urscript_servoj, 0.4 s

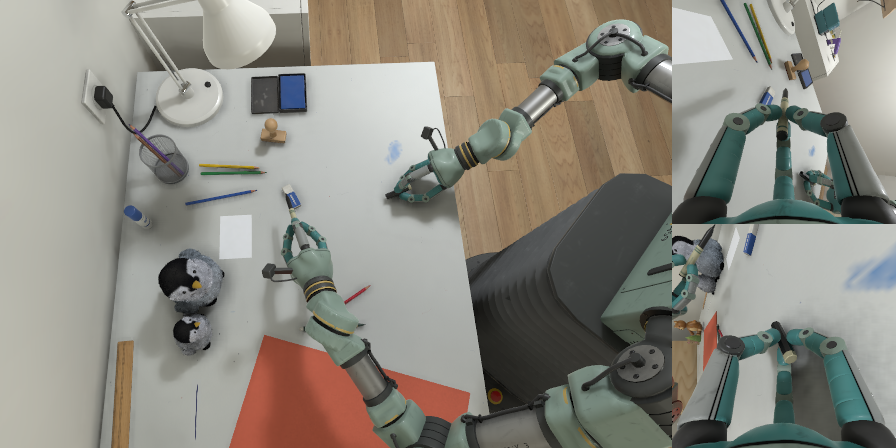R joints 69 27 -107 101 19 -27 -110, 519 67 23, 42 73 -54, -28 -47 -84, 10, tips 0 -13 146, 10 6 146, -12 7 147. L joints 18 44 -11 97 -121 46 -36, 617 321 107, 81 -45 -37, 33 -18 93, 8, tips 0 11 146, 10 -6 147, -11 -7 146. Torso joints 306. Camera 391 480 962, 19 -24 -95, -75 -66 2
servoj([1.2086, 0.4670, -1.8600, 1.7714, 0.3314, -0.4675, -1.9213]) # right
rq_move(236) # right
set_thumb([0.000, -0.013, 0.146]) # right
set_index([0.010, 0.006, 0.146]) # right
set_middle([-0.012, 0.007, 0.147]) # right
servoj([0.3141, 0.7726, -0.1971, 1.6902, -2.1191, 0.7984, -0.6301]) # left
rq_move(241) # left
set_thumb([0.000, 0.011, 0.146]) # left
set_index([0.010, -0.006, 0.147]) # left
set_middle([-0.011, -0.007, 0.146]) # left
set_torso([0.306])

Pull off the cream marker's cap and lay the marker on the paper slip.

servoj([1.1942, 0.4685, -1.8559, 1.7620, 0.3157, -0.4596, -1.9246]) # right
rq_move(255) # right
set_thumb([0.000, -0.009, 0.145]) # right
set_index([0.005, 0.006, 0.144]) # right
set_middle([-0.005, 0.003, 0.144]) # right
servoj([0.4679, 0.6725, -0.2255, 1.5731, -2.6539, 0.9568, -0.2489]) # left
rq_move(255) # left
set_thumb([-0.001, 0.009, 0.145]) # left
set_index([0.003, -0.004, 0.144]) # left
set_middle([-0.004, -0.004, 0.143]) # left
